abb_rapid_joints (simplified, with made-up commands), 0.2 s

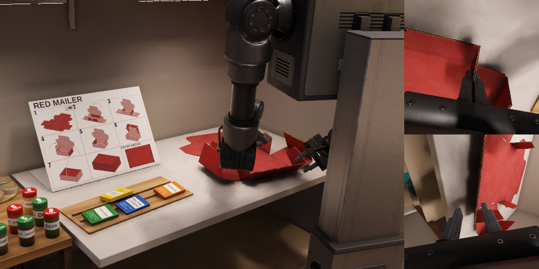R joints -18 14 -39 113 24 -45 76, 369 -112 73, 68 22 -70, 58 43 69, 37. L joints 5 -1 -24 97 -19 -98 54, 424 94 66, 11 2 -99, -19 98 0, 2. Torso joints 926. Base. Camera -1029 740 741, 89 -30 -34, -31 -95 5
T_ROB_R: MoveAbsJ [-17.6,14.1,-39.3,112.7,24.3,-44.9,75.6], v10, fine, tool0;
T_ROB_R: g_MoveTo 37.1;
T_ROB_L: MoveAbsJ [5.5,-1.3,-24.1,96.8,-18.5,-97.6,53.6], v10, fine, tool0;
T_ROB_L: g_MoveTo 2.4;
Set_torso [926.4];
Set_base [0.0,0.0,0.0];

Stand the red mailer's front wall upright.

T_ROB_R: MoveAbsJ [-18.9,11.1,-38.9,111.8,27.5,-41.0,79.8], v60, fine, tool0;
T_ROB_L: MoveAbsJ [5.4,-2.1,-23.0,96.2,-18.5,-98.1,52.6], v30, fine, tool0;
T_ROB_L: g_MoveTo 1.0;
Set_torso [924.8];
Set_base [-0.1,0.0,0.0];
